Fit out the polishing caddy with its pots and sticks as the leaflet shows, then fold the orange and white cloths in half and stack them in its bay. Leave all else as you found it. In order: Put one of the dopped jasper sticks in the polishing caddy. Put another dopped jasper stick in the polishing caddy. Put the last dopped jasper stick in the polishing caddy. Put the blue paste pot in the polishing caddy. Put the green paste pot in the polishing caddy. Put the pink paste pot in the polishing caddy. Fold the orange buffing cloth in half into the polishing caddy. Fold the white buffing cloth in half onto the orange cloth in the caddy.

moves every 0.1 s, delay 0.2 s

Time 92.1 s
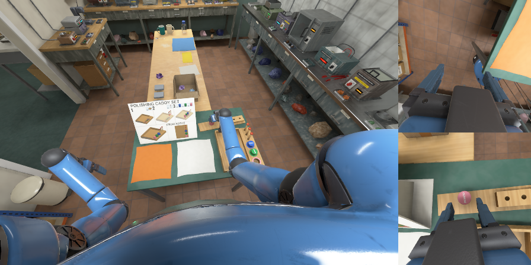C557 R526692412484584552595500531055e545642302 L359679306500600500598500521094e419645259 E488557

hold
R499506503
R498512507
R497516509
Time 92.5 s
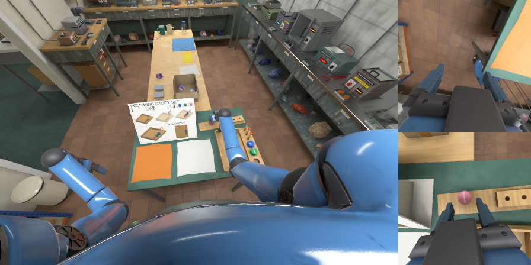C557 R526693413484584552595500531055e545642303 L359679306500600500598500521094e419645260 E488557

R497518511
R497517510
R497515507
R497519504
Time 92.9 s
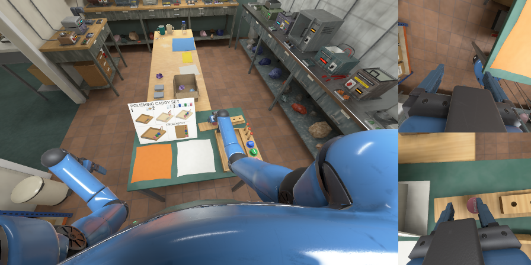C557 R524699418484583553595499531055e544638309 L359679306500600500598500521094e419645260 E488557

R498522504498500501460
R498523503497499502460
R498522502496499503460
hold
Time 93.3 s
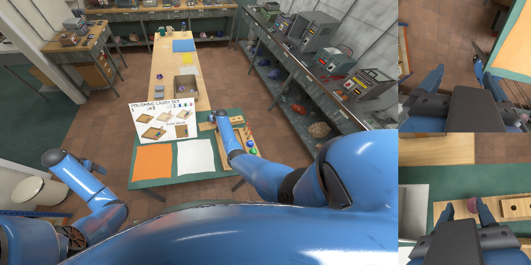C556 R524700422486582555595497530055e543637314 L359679307500600501598500521094e419646262 E488557

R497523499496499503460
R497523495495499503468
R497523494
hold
